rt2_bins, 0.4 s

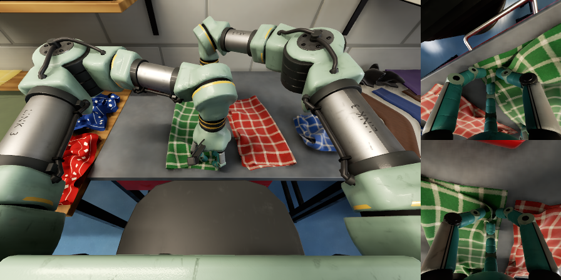R 605 6 798, 0 1 -100, -34 -94 0, 22, tips 0 -20 146, 16 9 147, -16 9 146. L 352 -3 797, 0 0 -100, -4 100 0, 22, tips 0 19 147, 16 -9 146, -16 -9 146. Base. Head 0 52. Camera 102 0 1203, 62 0 -79, 0 -100 0

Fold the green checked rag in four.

0 128 127 127 128 128 128 202 128 128 128 128 128 128 126 130 128 128 128 127 128 128 128 201 128 130 128 128 127 128 126 128 127 128 128 128 128 128
